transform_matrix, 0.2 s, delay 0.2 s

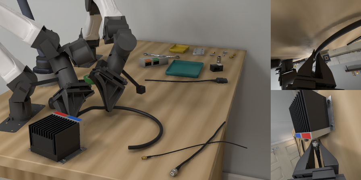R 247 -380 51, 52 -49 -70, -69 24 -68, 19. L 315 -233 30, -20 -70 -69, 72 -58 38, 9. Camera 636 -1279 510, -21 91 -36, 97 23 1
right matrix: -0.502 -0.689 0.523 0.247 -0.840 0.242 -0.487 -0.380 0.209 -0.683 -0.700 0.051; gripper: 0.019
left matrix: 0.666 0.718 -0.201 0.315 0.417 -0.582 -0.698 -0.233 -0.618 0.382 -0.687 0.030; gripper: 0.009

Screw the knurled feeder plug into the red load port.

right matrix: -0.510 -0.665 0.546 0.247 -0.836 0.235 -0.495 -0.380 0.201 -0.709 -0.676 0.051; gripper: 0.036
left matrix: 0.665 0.720 -0.200 0.315 0.419 -0.582 -0.697 -0.233 -0.618 0.380 -0.689 0.030; gripper: 0.005
